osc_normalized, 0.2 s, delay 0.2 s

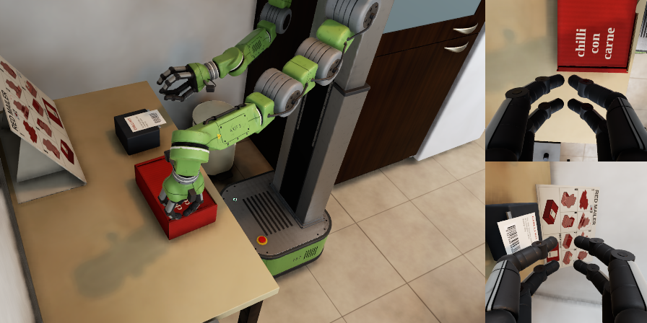R 508 -71 177, 98 4 -18, 18 1 98, 20, tips 18 -18 147, 18 18 146, -18 18 147, -18 -18 147. L 645 372 155, 1 -18 -98, -100 -5 0, 4, tips 18 10 146, 18 -10 147, -18 -10 146, -18 10 146. Base. Camera 943 1052 1062, -40 -59 -70, -87 47 11

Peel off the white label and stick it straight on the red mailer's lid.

[-0.002, -0.003, 0.001, 0.000, 0.000, 0.000, 0.68, 0.000, 0.000, 0.000, 0.000, 0.000, 0.000, 0.000, 0.000, 0.000, 0.000, 0.000, 0.000, -0.003, -0.003, 0.003, 0.003, -0.003, 0.000, 0.94, 0.000, 0.000, 0.000, 0.000, 0.000, 0.000, 0.000, 0.000, 0.000, 0.000, 0.000, 0.000, -0.001, -0.003, -0.001]
